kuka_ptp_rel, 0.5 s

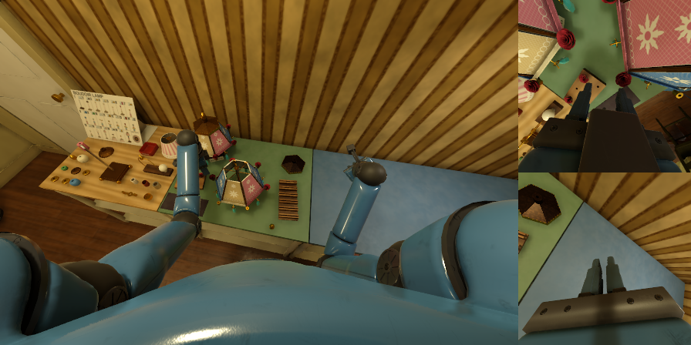R joints 28 0 128 0 -85 123, 489 -432 275, 60 -32 -74, 29 -77 57, 13. L joints 2 24 86 1 -106 -71, 591 233 177, 8 -2 -100, -93 -36 -7, 46. Torso joints 732. Base. Camera 100 -5 884, 54 -3 -84, -6 -100 0

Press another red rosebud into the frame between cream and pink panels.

L: PTP_REL {A1 2.98, A2 0.24, A3 -4.10, A4 0.48, A5 7.52, A6 30.63}
